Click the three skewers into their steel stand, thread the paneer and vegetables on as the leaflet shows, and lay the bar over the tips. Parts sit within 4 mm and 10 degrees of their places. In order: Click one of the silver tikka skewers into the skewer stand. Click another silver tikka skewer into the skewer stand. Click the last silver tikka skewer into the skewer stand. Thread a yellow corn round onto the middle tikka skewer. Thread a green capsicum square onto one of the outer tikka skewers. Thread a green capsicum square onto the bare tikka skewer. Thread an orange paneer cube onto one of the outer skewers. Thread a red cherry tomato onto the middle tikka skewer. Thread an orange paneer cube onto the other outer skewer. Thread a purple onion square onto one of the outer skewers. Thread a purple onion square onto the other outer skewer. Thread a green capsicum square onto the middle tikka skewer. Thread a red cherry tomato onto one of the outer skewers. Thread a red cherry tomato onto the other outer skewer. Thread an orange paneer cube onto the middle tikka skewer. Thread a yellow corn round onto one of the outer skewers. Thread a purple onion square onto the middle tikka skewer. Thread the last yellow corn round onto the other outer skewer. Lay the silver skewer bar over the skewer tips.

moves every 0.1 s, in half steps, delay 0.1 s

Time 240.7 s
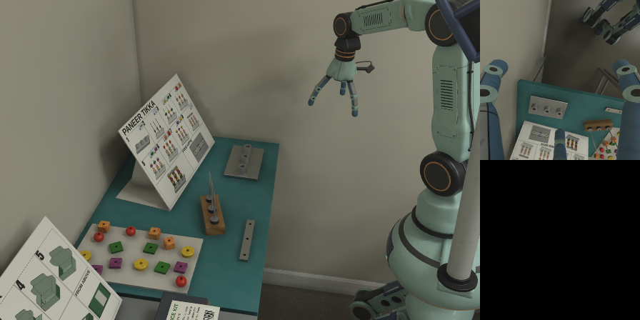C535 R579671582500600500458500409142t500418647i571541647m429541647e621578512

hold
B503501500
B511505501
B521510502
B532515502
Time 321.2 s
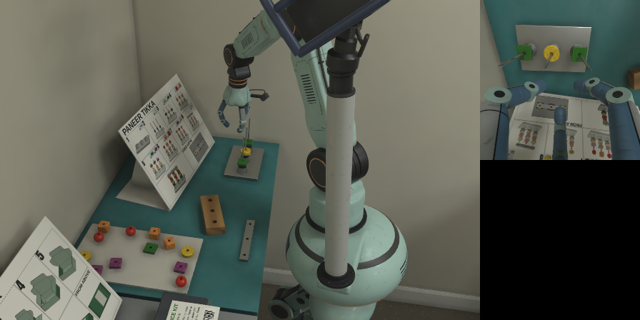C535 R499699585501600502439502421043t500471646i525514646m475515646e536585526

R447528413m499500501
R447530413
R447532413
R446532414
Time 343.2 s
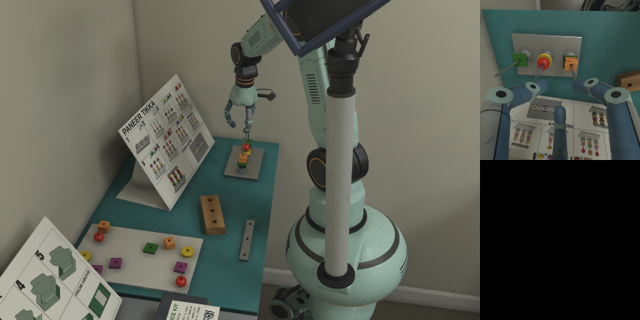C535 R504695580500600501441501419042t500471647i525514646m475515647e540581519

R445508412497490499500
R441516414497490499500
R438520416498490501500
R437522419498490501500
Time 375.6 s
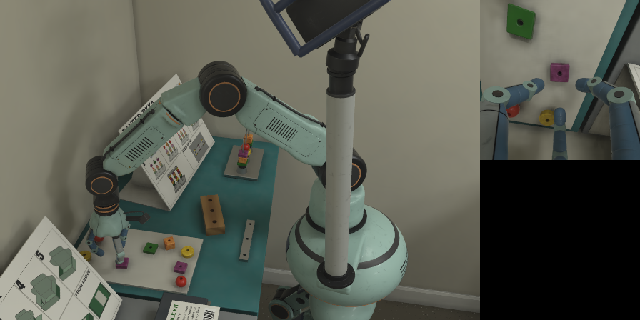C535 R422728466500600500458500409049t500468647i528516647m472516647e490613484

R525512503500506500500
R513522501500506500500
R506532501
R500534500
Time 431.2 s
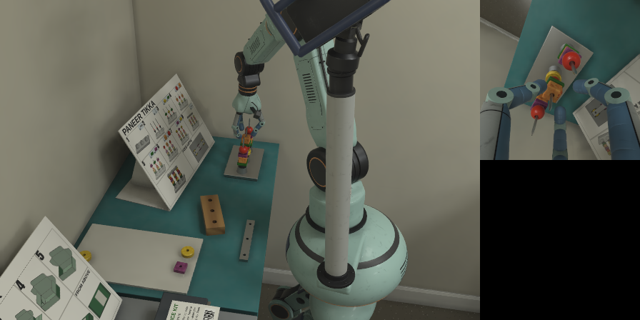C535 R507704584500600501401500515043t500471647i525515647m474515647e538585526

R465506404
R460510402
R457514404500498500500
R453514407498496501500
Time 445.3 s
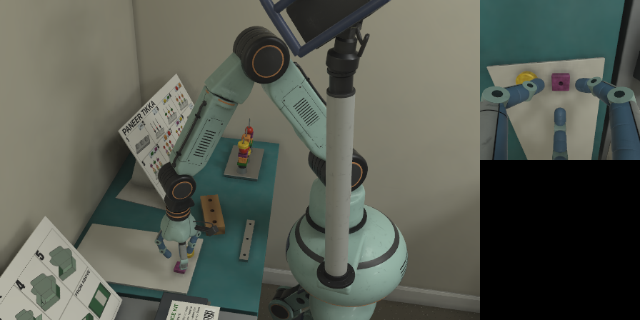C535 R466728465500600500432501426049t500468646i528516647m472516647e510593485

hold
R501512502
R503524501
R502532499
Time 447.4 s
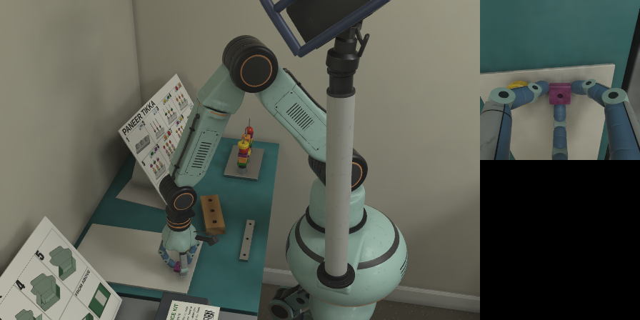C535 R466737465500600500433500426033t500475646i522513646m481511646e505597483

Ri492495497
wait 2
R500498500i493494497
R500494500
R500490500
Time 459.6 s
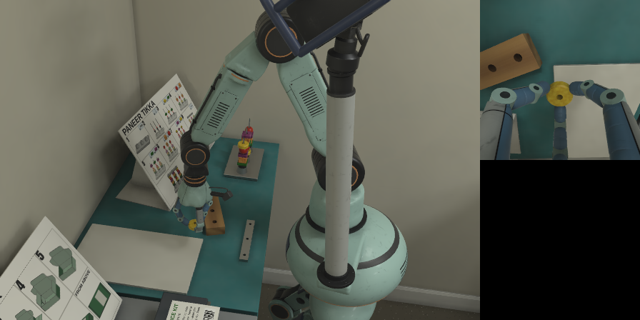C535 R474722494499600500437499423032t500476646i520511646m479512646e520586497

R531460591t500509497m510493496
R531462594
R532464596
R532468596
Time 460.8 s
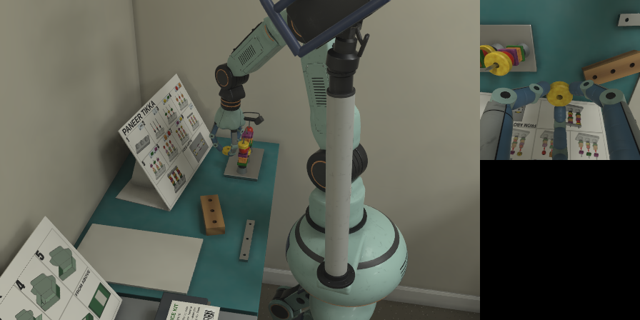C535 R495700557499600499437499423031t500476646i519511646m479512646e542579509

R531482599
R532484600
R533486602
R532488600
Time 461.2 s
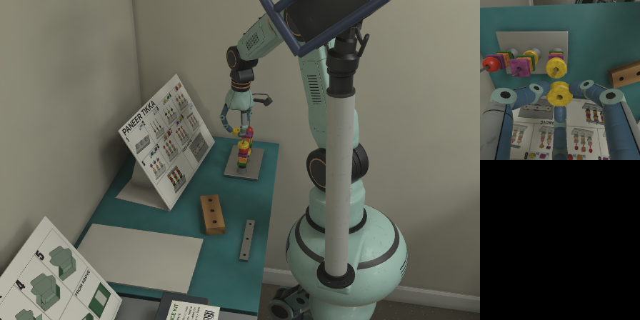C535 R503696578499600499437499423031t500476646i519511646m479512646e540581517

R532492600
R531500594
R527508585
R520514565
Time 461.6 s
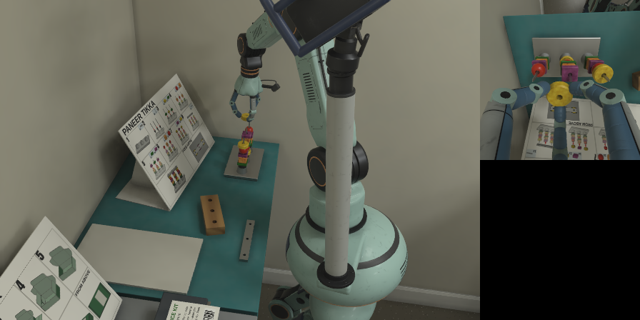C535 R510695599499600499437499423031t500476646i519511646m479512646e539586529

R513516544
R507512522502498499500t500507497i493495497m509494496
R503504508t500506498i495496498m507495497
R501500502502500499500
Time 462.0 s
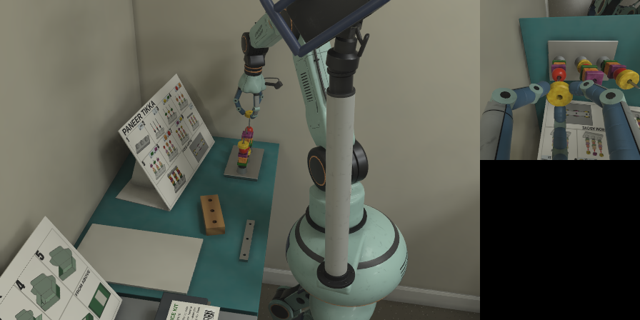C535 R512698608500600499437499422031t500476646i519511646m479512646e538590537

hold
hold
R499506498
R499512498
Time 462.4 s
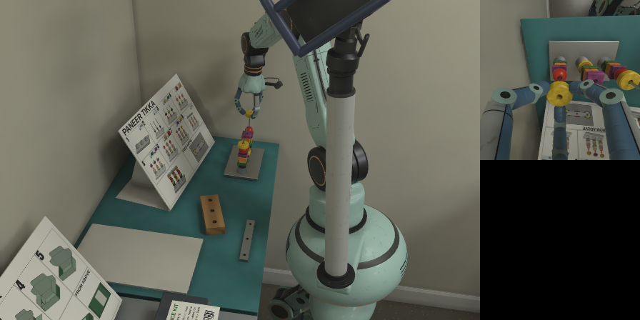C535 R512698608500600500437500422032t500476646i520511646m479512646e538590537

R500516500
R500518500
R500524500
R500528500
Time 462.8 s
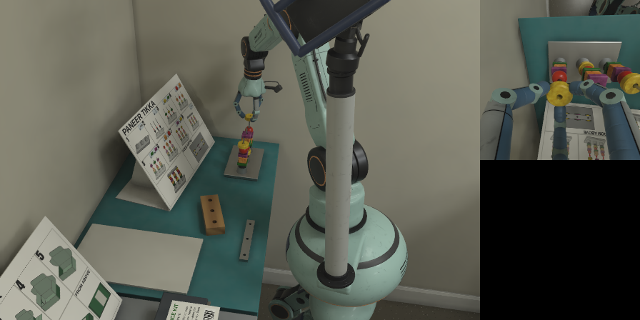C535 R512701608500600500437500422032t500476646i520511646m479512646e537591538

R500532500
R500530500
R500520500
R500510500t500505498i495498498m505496497
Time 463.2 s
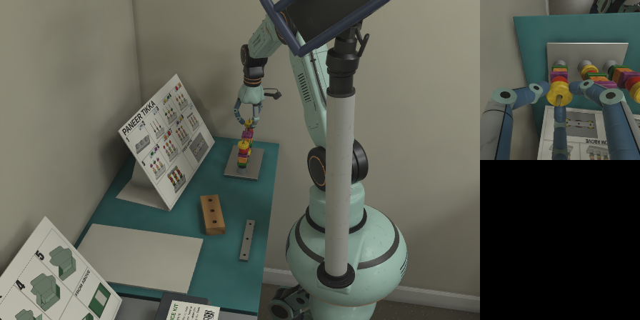C535 R512708608500600500437500422032t500476646i520511646m479512646e536593541

R500504500t500502499i498499499m502499499
Rt500499500i501500500m499501500
Rt500497500i503501500m497501500
Rt500495500i505502500m496502500
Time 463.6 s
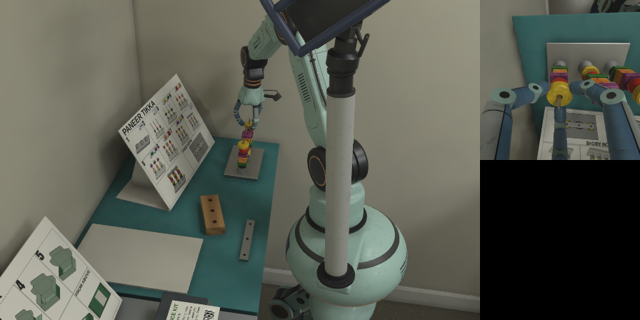C535 R512709608500600500437500422034t500475647i521511647m478513646e536593542

Rt500494500i506504500m495502500
Rt500497500i504503500m497502500
hold
hold
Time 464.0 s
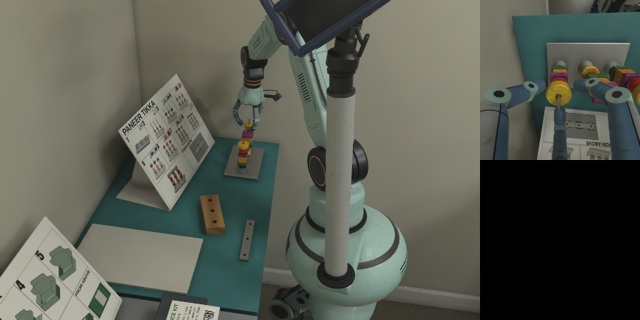C535 R512709608500600500437500422045t500469647i526515647m473515646e536593542

hold
R500490500
R499476498
R495460492
R488448481
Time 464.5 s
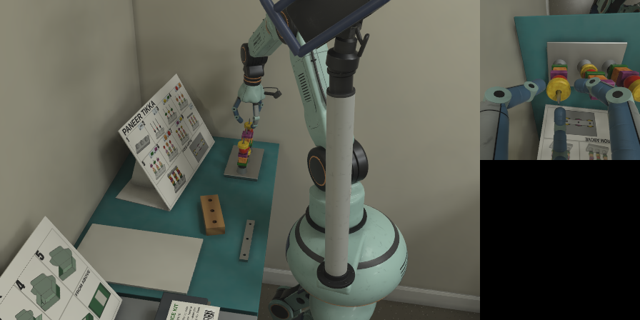C535 R512705607500600500437500422046t500469647i526515647m473515646e536592540

R476452461
R463466441
R455484422
R455500413
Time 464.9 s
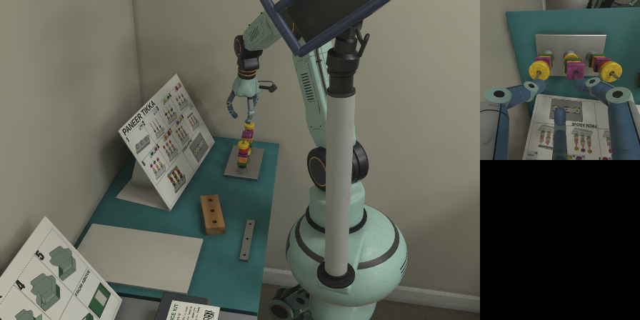C535 R506696597500600501437501422046t500469647i526515647m473515646e537587531

R458514411
R462526410498500501500
R470534410
R474538410
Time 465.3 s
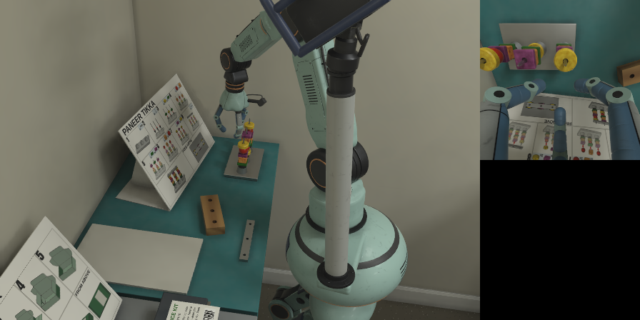C535 R497700577500600501437501422046t500469647i526515647m473516646e537583521

R481542410
R487548411
R496552415
R504552420
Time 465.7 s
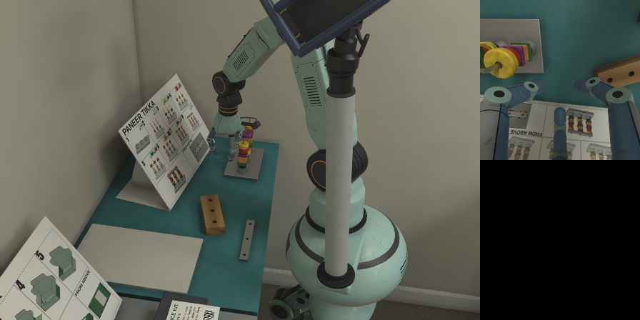C535 R493710557500600501437501422046t500469647i526515647m473516646e535582516

R510544433
R510536449
R509524469
R505512482
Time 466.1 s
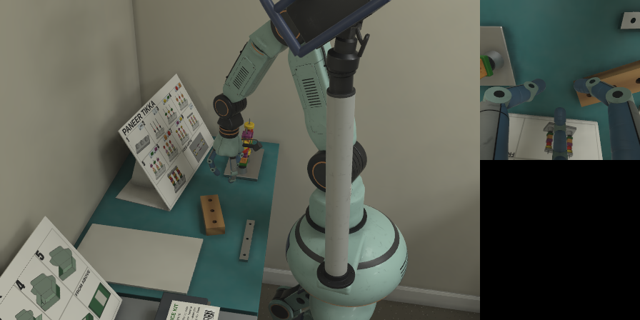C535 R495719544500600501437501422046t500469647i526515647m473516646e532583514

R505504492
hold
R500500500
hold
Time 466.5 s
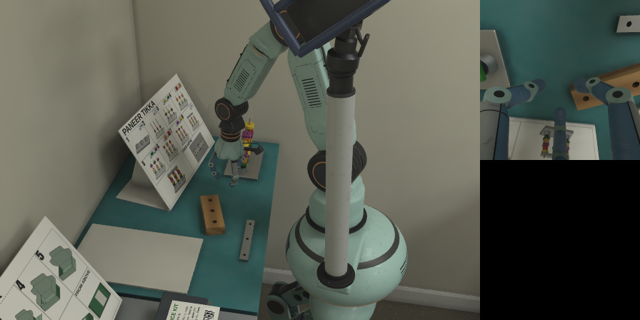C535 R496720542500600500437500422046t500469647i526515647m473516646e532583514

B499500500
B491497500
B477493500
B463490500
B453488500
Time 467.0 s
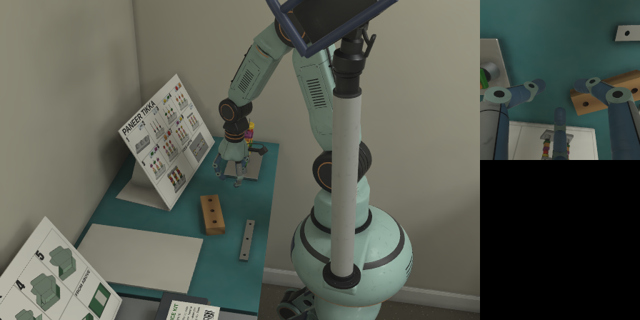C535 R502720542501600500437500422046t500469647i526515647m473516646e537583513

B450487501
B454487501
B465490500
B480494500
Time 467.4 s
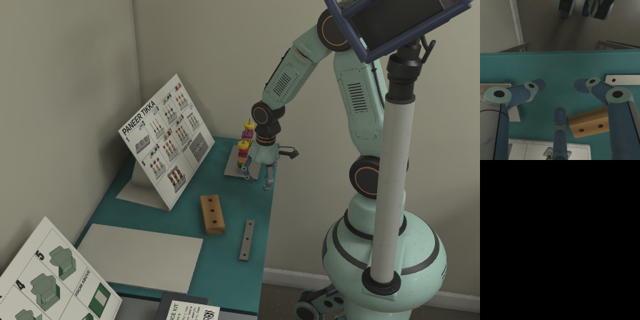C535 R524720539500600500437500422046t500469647i526515647m473516646e558583510

hold
hold
hold
hold
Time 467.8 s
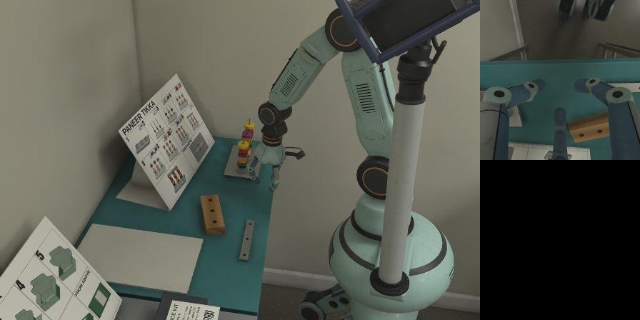C535 R526720538500600500437500422046t500469647i526515647m473516646e563583510

hold
hold
hold
hold
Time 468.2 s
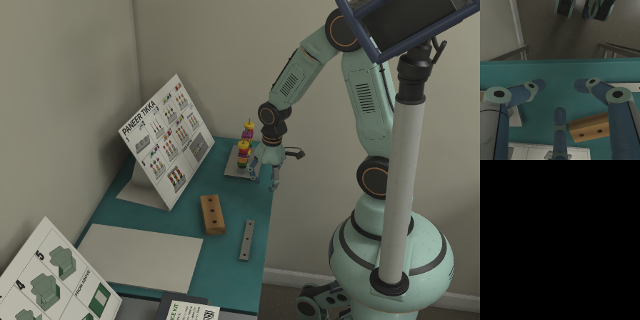C535 R527720538500600500437500422046t500469647i526515647m473516646e563583510

Rt500494502i505503502m495503502
Rt500478505i519511505m481511505
Rt500462503i534520503m469518503
Rt500458498i537522498m465520499
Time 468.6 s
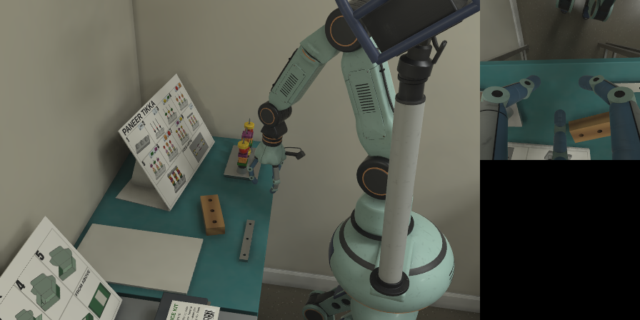C535 R527720538500600500437500422072t500455651i538522651m462522650e563583510

Rt500472496i527516495m473516496
Rt500484496m484509496
hold
hold
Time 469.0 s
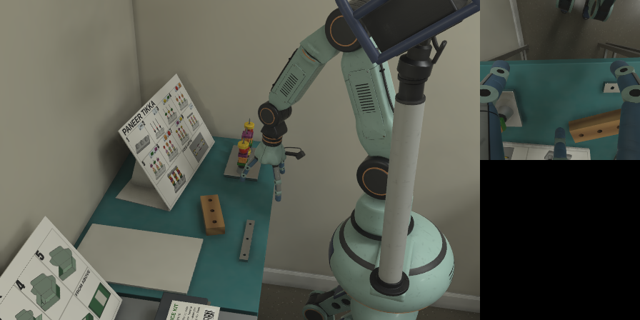C535 R527720538500600500437500422142t500419647i570540647m430540647e563583510

R494504487500510500500t500504500i497498500m503498500
R486510471500520500500t500513500i490494500m510494500
R482514460500528500500
R479516454500532500500t500510499i491495499m509495499
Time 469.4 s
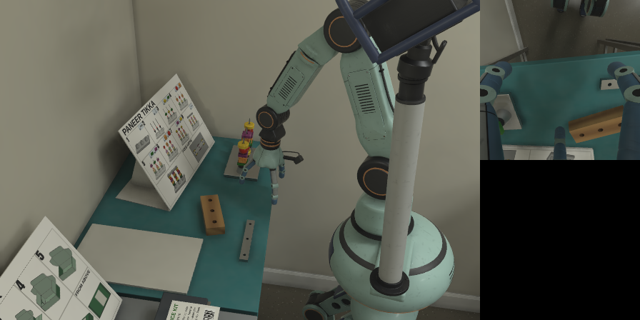C535 R525721534500600500430500429131t500426647i563537647m436537647e562583509

R477516453498534501500t500506499i491495499m509495499
R478516453498534501500t500505500i491495500m509495500
R477516453498534501500t500505500i490494500m510494500
R476516451498536501500t500507500i490494500m510494500
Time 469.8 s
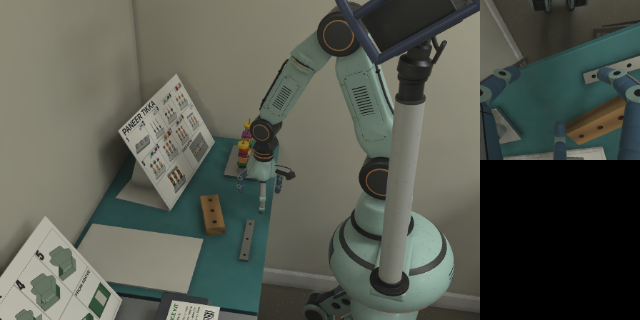C535 R520725524500600500414500449109t500435647i553531647m447530647e558585507

R479516452500534500500t500508500i490494500m510494500
R479514452500534500500t500508500i490494499m510494499
R476514451498534501500t500508500i490494495m510494495
R476516451498534501500t500508500i490494491m511494491
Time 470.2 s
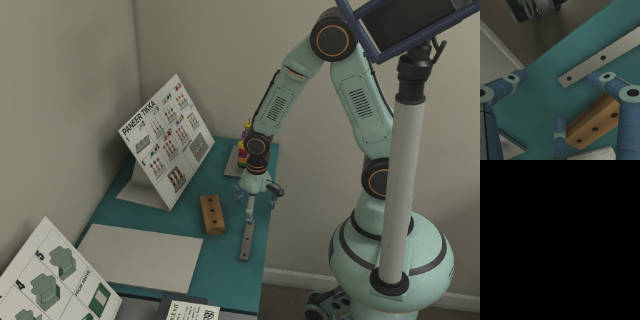C535 R515728513501600501403501474084t500444647i540523646m459523646e552587504

R478516453498534501500t500509500i494497494m506497494
R477514453498534501500t500511496i495497494m504498494
R479514454498534501500t500512492i496498495m503498495
R482512460498530501500t500510491
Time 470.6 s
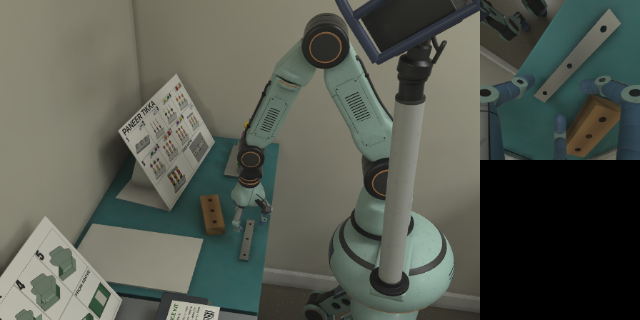C535 R510732503500600500400500500061t500457644i531518637m469518637e547589500

R486508471498520501500
R491504482498512501500t500503496
Rt500502497
Rt500501502i497498499m503498499
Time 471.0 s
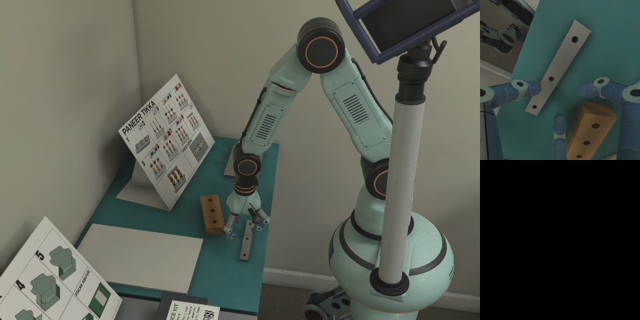C535 R507733497500600500401500514052t500465636i529517634m471517634e544591498

R500500500500500500500t500499502i501500500m501500500
Rt500500499i501500500
Rt500501497m499501500
R502502499
R504504495
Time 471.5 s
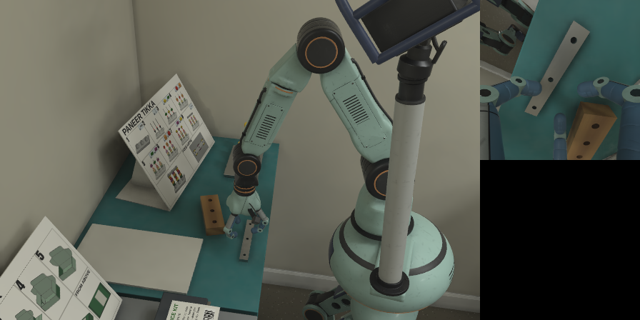C535 R507733497500600500401500514051t500466635i529516634m472516634e544591498

R507508493
R507516493501498502500
R504522495502498503500
R501528497
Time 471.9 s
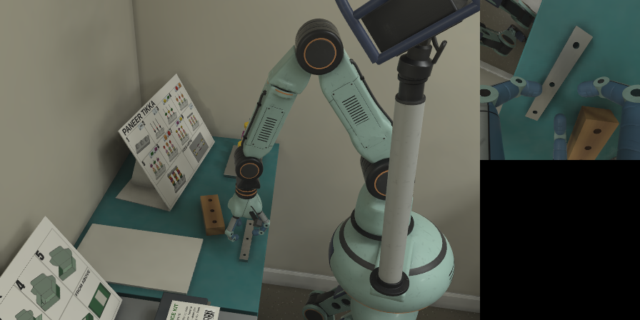C535 R508735496500600500401500514051t500467635i529516634m471517634e542592497

R500532500
R500524500498500501500
R500512500
hold
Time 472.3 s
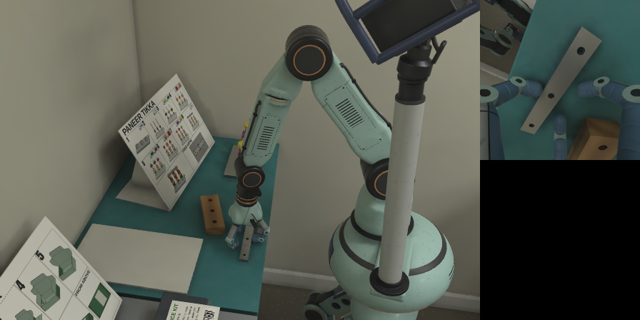C535 R508741495498600500401498513051t500467635i529516634m471517634e537596497

R500502500
Rt500505498i496498499m504497499
hold
hold
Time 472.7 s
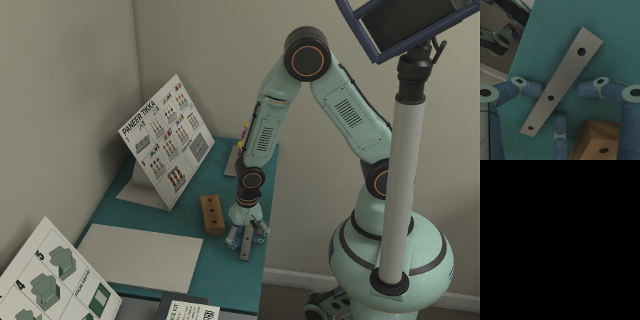C535 R509742495498600500401498513047t500469634i527516634m473516634e537596497

Rt500498500i496498499m505497499
Rt500497501i495497499m505497499
Ri495497500m505497500
Ri495497500m505498500
